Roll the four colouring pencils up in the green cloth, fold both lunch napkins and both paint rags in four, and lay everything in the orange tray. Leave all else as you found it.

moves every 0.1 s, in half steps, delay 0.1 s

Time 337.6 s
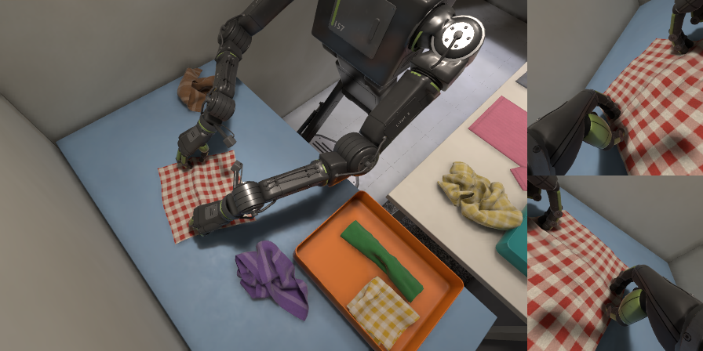C562 R459704370498600498411498454028t515528623i524571625m506571625r490540564l479540558e488656459 L474703318497600500599503513028t515472623i523429625m506429625r490460563l479461558e569651348

R504508502t499496501r500500502 Lt500504501m500499500r500500502
R505508503501500502500t500496501i500498500m500498500 L507506499500500500500t500497499i500503499m500502499
R505508503500500503500t500495501 L506506501498500501500t501492499i499505499m500504499r500500498l500500498
Rt500494501l500499501 L506506501t501486497i499508499m500507498r500500497
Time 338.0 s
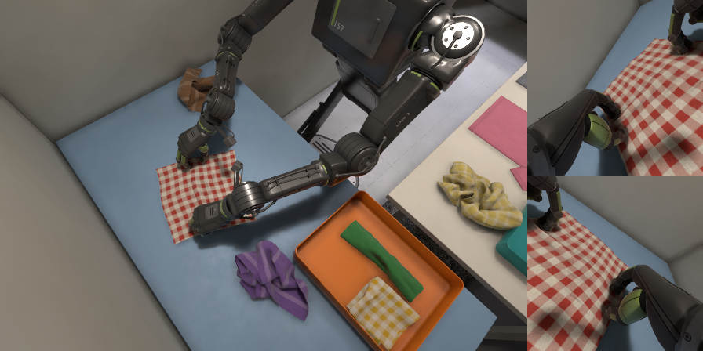C562 R459704370497600498411497454027t515528624i524569625m506570625r490540566l479540559e488656459 L474703318497600500599503513027t515472623i524431625m506430625r490460565l479461559e570651348

Lt501487497i499506499m500506498r500500497l501500497
Rt500493501 Lt501493498m500503499r500500497
Rt500493501 Lt500501501i500501500m500500501r500500497l501499498
Rt500493502 Lt499516504i501493502m500495503r500499503l500500502
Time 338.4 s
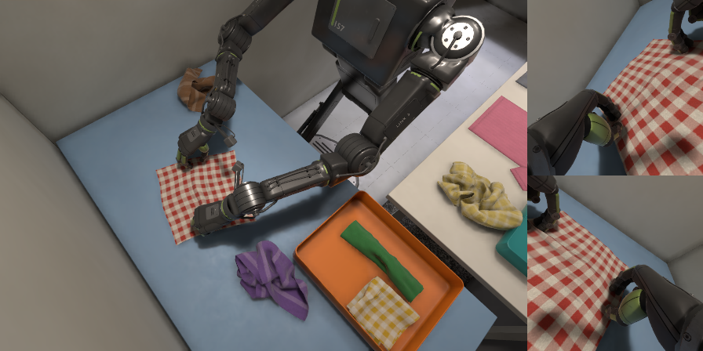C562 R459704370497600497411496454027t515527624i524568625m506569625r490540566l478539560e488657459 L474703318496600499599504513008t516459621i523438624m506436623r490460561l479461556e570652348

Rt500492502i500501501 Lt499514503i501494502m500497502
R504502505501498502500 L506504501500500500500t499512503i501494502l500500503
R504496505501496502500t500492501 Lt499504501i500499500r500501502l500500502
R503490503500496500500 L506506501501500502500t500497500i500503499m500502499r500501501l500500501
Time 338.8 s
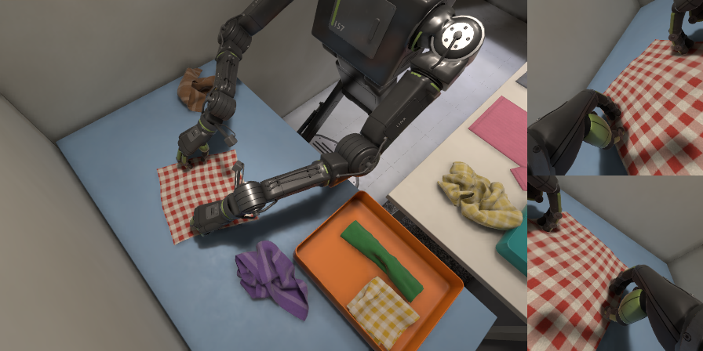C562 R459703370497600498412496453032t515523625i524569626m506569625r490540566l478539560e488656460 L474702318495600499599505513022t516469623i524431626m506433625r490459565l479460559e570652348

R501486502t500492499i500505499m500506500 Lt500492498i499506498m500505498r500500498l500500498
R499488498500500500500t500493499i500510499m500510500 L506508501500500503500t501486496i499508498m500507497
R497494497502500499500t500496499m500509500 Lt501492498i500504499m500504499r500500497l501500497
R496498495 L506504501500500503500t501492498i500504499m500503499r500500497l501499498
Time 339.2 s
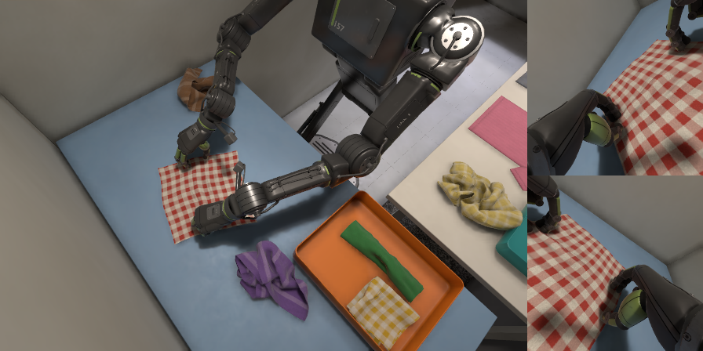C562 R459702370497600498412497452048t515514625i524576625m506576625r490540566l478539560e487656460 L474703318494600500599506513006t516459621i523438624m506438623r490459563l479460557e571653348

R496498495502500499500t500501500 Li500503500m500502500l501499498
R496496495500500497500 L506504501498500501500t500495499i499503500m500503500r500500497l500500498
R496496495500500497500 L506504501498500501500i499503500m500503500l500500498
R497498497502500499500 L506504501t500496499i500504499m500503499r500500497l500500498
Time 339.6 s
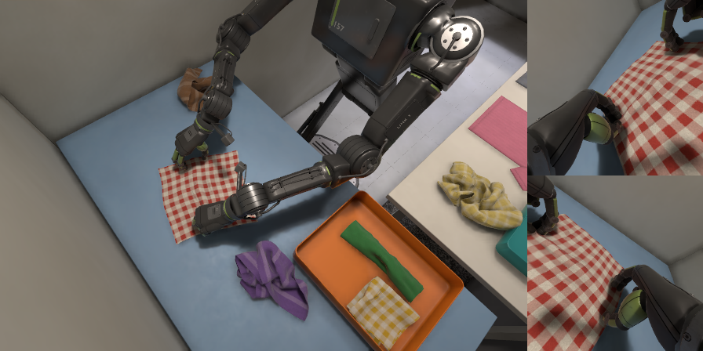C562 R458702369499600499412499452050t515514624i524579625m506579625r490540566l478539560e487655459 L474703318492600499599508512000t516455620i523440624m506441623r491460560l479460555e572654348

R499498496502500499500 Lt500495498i500504499m500503499l500499498
R500498497 Li500504499m499503499r499499498l500499498
hold
Lm500503499l500499499
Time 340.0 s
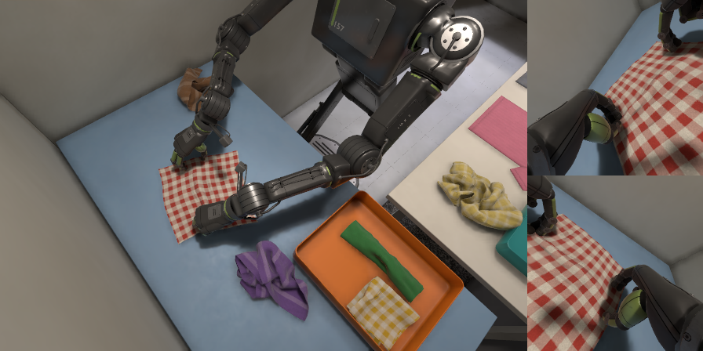C562 R457702368500600500412500452050t515514624i524579625m506579625r490540566l478539560e487655457 L474703318491600499599509512000t516454620i523442624m506442623r490459557l479459552e573654348

Lr500499499
hold
Li499504499r500498499
Lt500495498
hold
Lm499503499
Li500504499
R503498500
hold
L506504501t500494498
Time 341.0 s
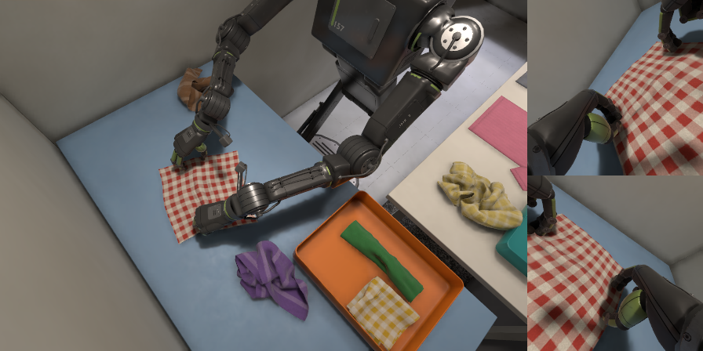C562 R457702368500600500412500452050t515514624i524579625m506579625r490540566l478539560e487655457 L474703318491600499599509512000t516455620i523443624m505443623r490457556l478458551e573654348

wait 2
Lm500503499
hold
R503496500t500490500i500510500m500510500 L506496501
R504496502 L504480499i499504499
R504496502 L502474499
R504496502 L502480499i499504499
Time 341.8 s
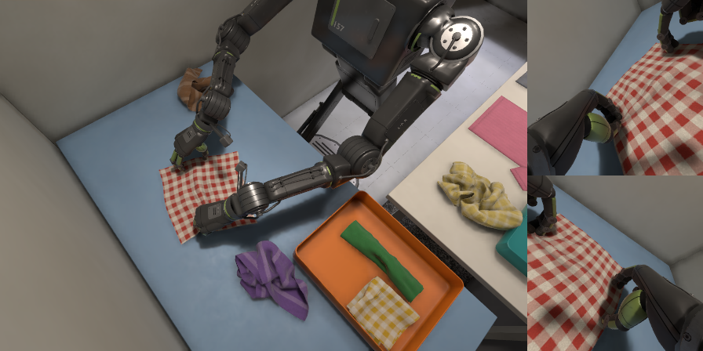C562 R458701368500600500412500452065t515507625i524587625m506587626r490540566l478539560e487655457 L475702318492600499599508512000t516453620i523443624m505445622r490457556l478458551e573654348

Lt501495499
Lt499507504i501500501m501499503r500503510l501503508
L501498502i501501501
Lt499504503i501502501m501501502
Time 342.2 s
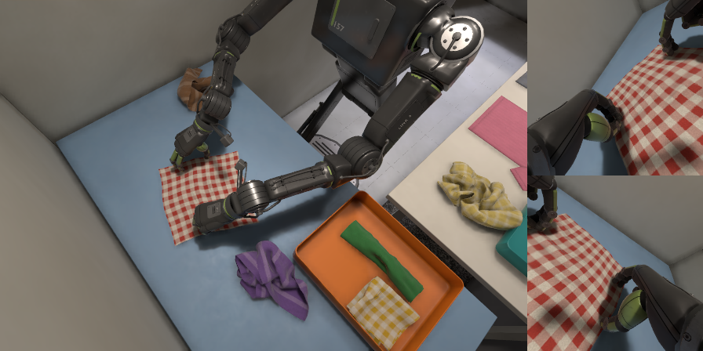C562 R458701368500600500412500452070t515504624i524589625m506589625r490540566l478539560e487655457 L475699318492600499599508512000t516453621i523443624m506445623r490458558l479459553e573654347

Lt500518501i500488500m500488500
Lt500528500i500480500m500475500
L503496503500498500500t500534500i500473501m500470501
R503498500500502500500 Li500477500m500478500
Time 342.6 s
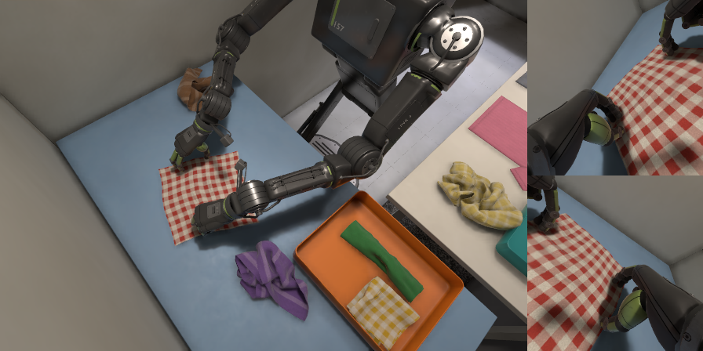C562 R458701368500600500412500452070t515504624i524589625m506589625r490540566l478539560e487655457 L475700318492600499599508512024t515472625i524434625m506433625r490460566l479461559e573654347

R504496502
L503498500
L503498500502498499500
R501498502500502500500
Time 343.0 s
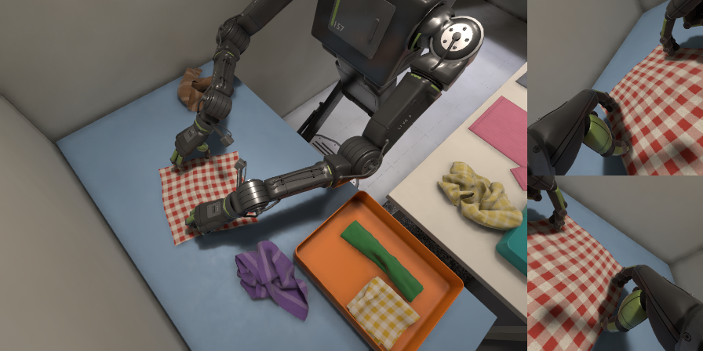C562 R458701368500600500412500453070t515504624i524589625m506589625r490540566l478539560e487655457 L475699318492600499599508513069t515495624i524411625m507411625r490460566l479461559e573654347

hold
L503496503499500498500
R504498502
R504496502500502500500
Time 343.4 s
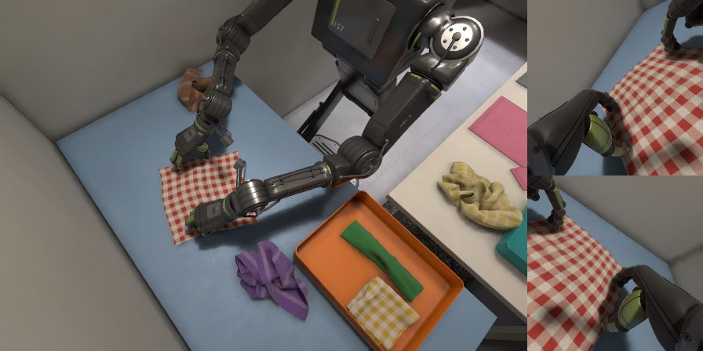C562 R458701368500600500411500454070t515504624i524589625m506589625r490540566l478539560e487655457 L475699318493600499599507514070t515496624i524411625m507411625r490460566l479461559e573654347

L503498500502498499500
hold
hold
R503498500500502500500 L503498500499500498500
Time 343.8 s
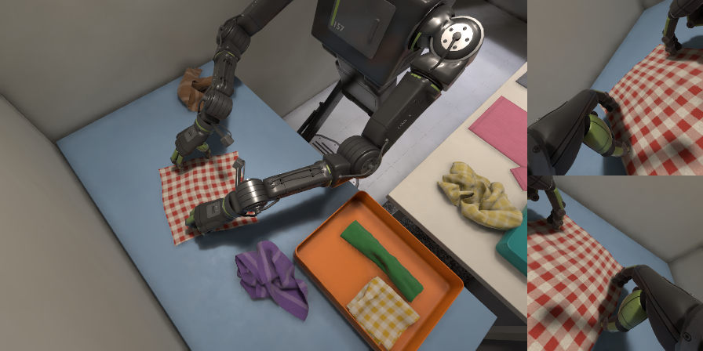C562 R459701368500600500411500454070t515504624i524589625m506589625r490540566l478539560e487655457 L475699318494600500599506515070t515496624i524411625m507411625r490460566l479461559e572653347

hold
L501496502500498500500
R503498503
hold
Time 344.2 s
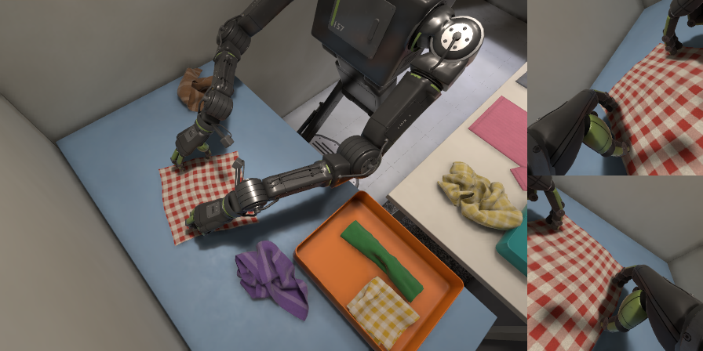C562 R459701368500600500411500455070t515504624i524589625m506589625r490540566l478539560e487655457 L475699318495600499599505516070t515496624i524411625m507411625r490460566l479461559e572653347

R503496500500502500500 L504498502500500497500
R503496500
L501496502500498500500
L503498503500498500500
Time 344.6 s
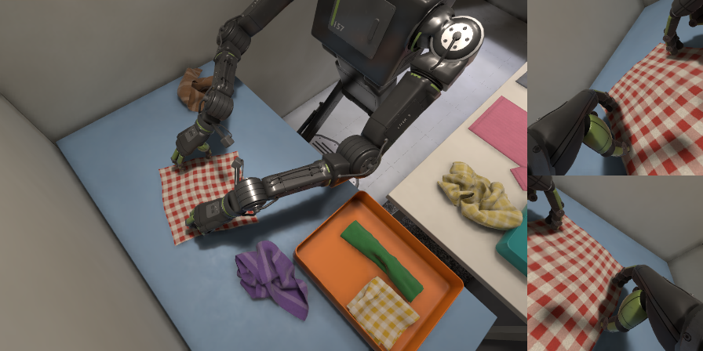C562 R459701368500600500410500456070t515504624i524589625m506589625r490540566l478539560e487655457 L475699318496600499599504516070t515496624i524411625m507411625r490460566l479461559e572653347

R504496502500502500500
L503498500500500497500
L503496500
L501496502500498500500
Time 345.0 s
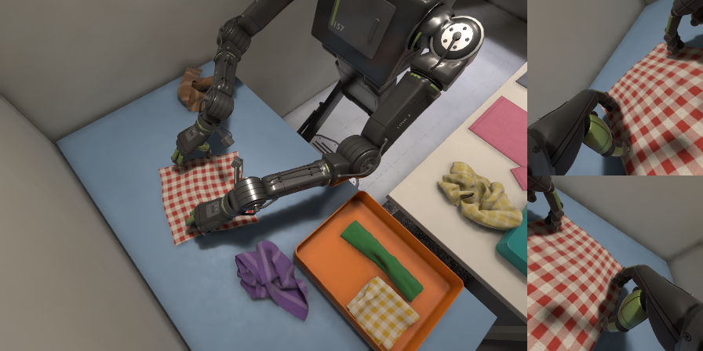C562 R459701369500600500410500457070t515504624i524589625m506589625r490540566l478539560e488655457 L475699318497600500598503517070t515496624i524411625m507411625r490460566l479461559e572653348

R503498500498502501500 L503498503500498500500
hold
hold
R503496503 L503496500499498498500
